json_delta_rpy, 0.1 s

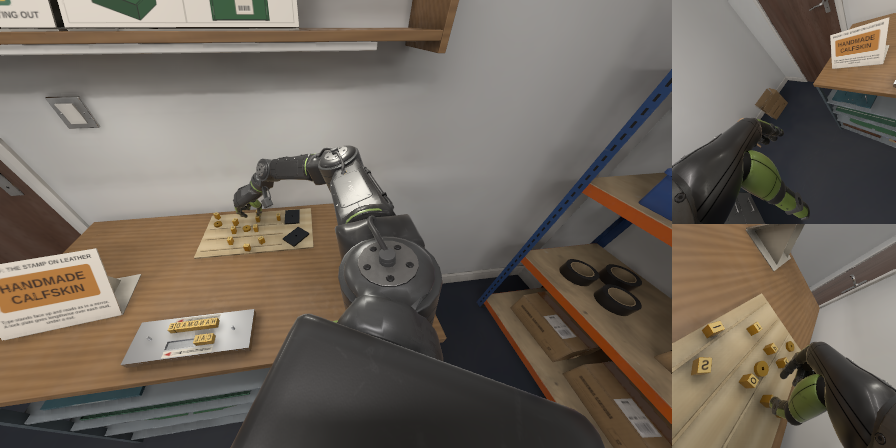R 561 -571 65, 16 -25 -95, 85 53 0, 17, tips 15 24 124, 16 69 126, 6 44 74, -10 40 66, -21 39 59. L 350 351 384, 0 0 -100, -100 0 0, 96, tips 15 12 123, 21 -106 124, 4 -106 125, -13 -107 122, -28 -104 102. Base. Head -70 42. Camera 50 -79 596, 25 -69 -67, -94 -34 0

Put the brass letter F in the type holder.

{"right": {"position": {"x": 6.2, "y": -19.0, "z": -0.8}, "rotation": {"roll": -0.5, "pitch": 0.0, "yaw": -4.1}}, "left": {"position": {"x": 0.4, "y": 0.0, "z": -0.1}}}
